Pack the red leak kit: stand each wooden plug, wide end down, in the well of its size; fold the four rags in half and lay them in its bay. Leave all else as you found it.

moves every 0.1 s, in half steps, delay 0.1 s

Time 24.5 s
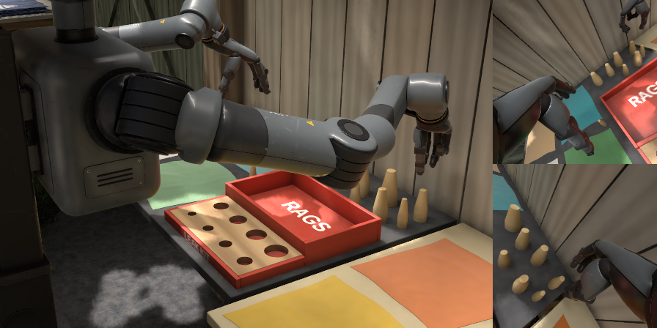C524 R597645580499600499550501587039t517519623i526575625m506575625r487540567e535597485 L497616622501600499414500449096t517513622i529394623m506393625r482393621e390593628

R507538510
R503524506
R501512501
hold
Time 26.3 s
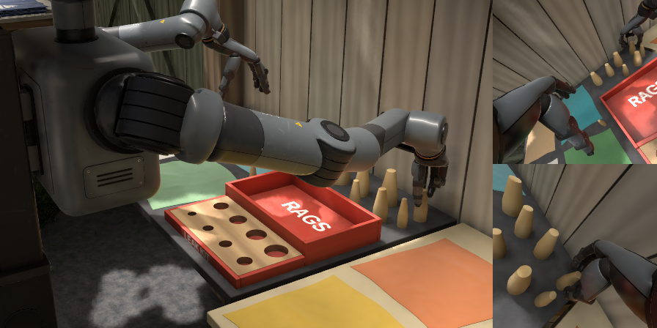C524 R599664583500600500549500587041t517518623i526576624m506576624r487540567e529602495 L497616622501600499414500449096t517513622i529394623m506393625r482393621e390593628

hold
hold
Rt500501500
Rt500505500i500496500m500495500
hold
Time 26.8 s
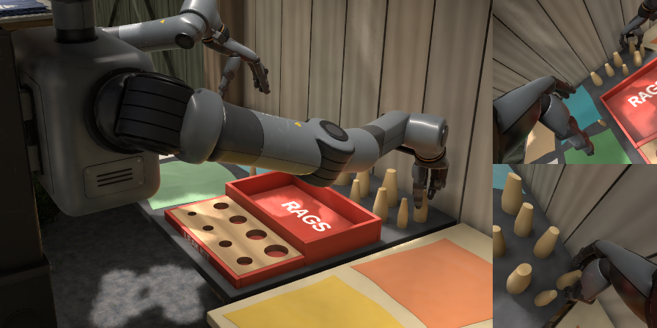C524 R599665582500600500549500587041t517519623i526576624m506576624r487540567e529602496 L497616622501600499414500449096t517513622i529394623m506393625r482393621e390593628

Rt500504500i500496500m500495500
Rt500504500i500496500m500495500
Ri500496500m500495500
Rt500503500i500496500m500495500
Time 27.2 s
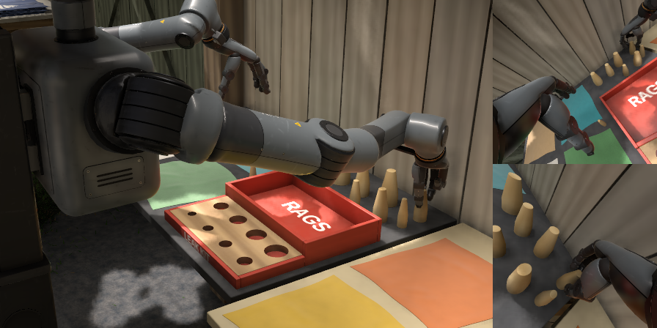C524 R599665582500600500549500587029t517524623i526570624m506569625r487540567e529602496 L497616622501600499414500449096t517513622i529394623m506393625r482393621e390593628

Rt500504500i500496500m500495500
Rt500504500i500496500m500495500
Rt500504500i500496500m500495500
Rt500504500i500496500m500495500
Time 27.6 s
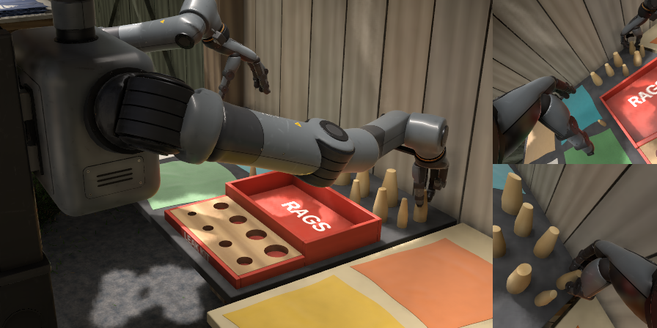C524 R599665582500600500549500587019t517528624i525565624m506562625r487540567e529602496 L497616622501600499414500449096t517513622i529394623m506393625r482393621e390593628

Rt500499500i500496500m500499500
Rt500502499i500499500m500499499
Rt500507498i500499499m500497498r500500498
Rt501511497i500498499m500496498r500500497
